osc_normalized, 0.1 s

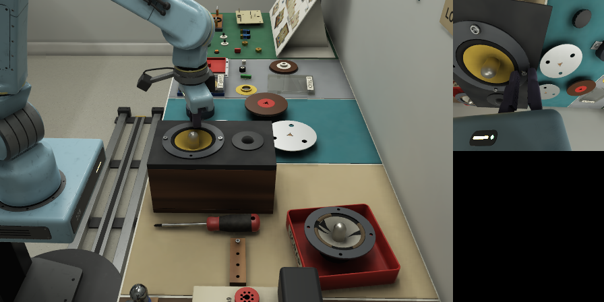R 471 -21 144, 0 1 -100, -34 94 1, 15. Base. Camera 570 -805 641, -3 80 -60, 100 4 -1

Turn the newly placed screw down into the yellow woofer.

[-0.004, -0.005, 0.001, 0.001, 0.001, 0.306, 0.59, 0.000, 0.000, 0.000]
